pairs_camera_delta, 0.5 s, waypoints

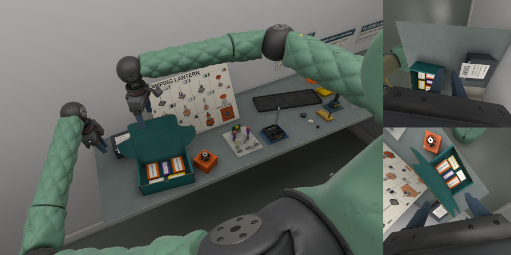R -176 -39 910, 11 71 70, -13 70 -70, 83. L -372 87 1005, 27 66 71, -22 -67 71, 20. Base. Camera 1805, -10 -71 -70

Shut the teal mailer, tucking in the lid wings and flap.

R: position x=-35 y=-42 z=+82 rotation rx=-1.5 ry=-14.5 rz=-14.0 | L: position x=+48 y=-4 z=+9 rotation rx=+0.0 ry=+0.1 rz=+0.0 | base forward=+0 left=+0 turn_left=+0.0
